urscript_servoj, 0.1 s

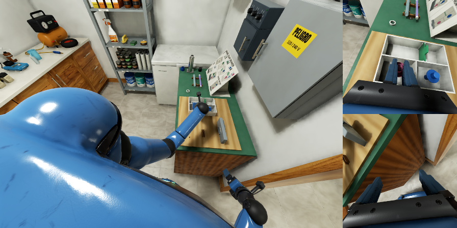R joints 4 -31 132 16 -67 -173, 375 -181 36, 58 21 -79, -12 -93 -34, 94. L joints -9 23 81 -30 -66 -139, 713 226 94, 65 37 -66, 50 -87 0, 16. Torso joints 672. Base. Camera 92 43 771, 50 35 -79, 57 -82 0
servoj([0.0759, -0.5349, 2.3029, 0.2810, -1.1618, -3.0120]) # right
rq_move(0) # right
servoj([-0.1488, 0.4062, 1.4204, -0.5321, -1.1598, -2.4309]) # left
rq_move(210) # left
set_torso([0.672])
set_base([0.000, 0.000, 0.0000])

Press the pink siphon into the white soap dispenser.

servoj([-0.1485, 0.4041, 1.4068, -0.5352, -1.1453, -2.4220]) # left
rq_move(255) # left
set_base([0.000, 0.000, -0.0003])
